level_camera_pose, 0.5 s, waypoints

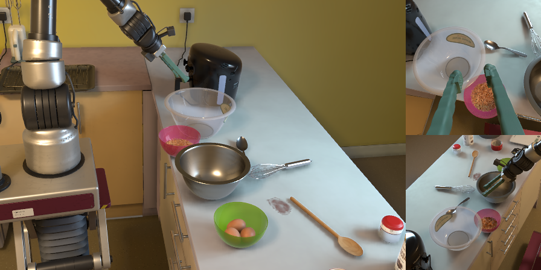R -42 626 1482, 55 76 36, 55 0 -84, 36. Camera 940, 3 50 86, 100 -6 0
R490656621555576536555500416036

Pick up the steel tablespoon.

R524684613525580554591500458036
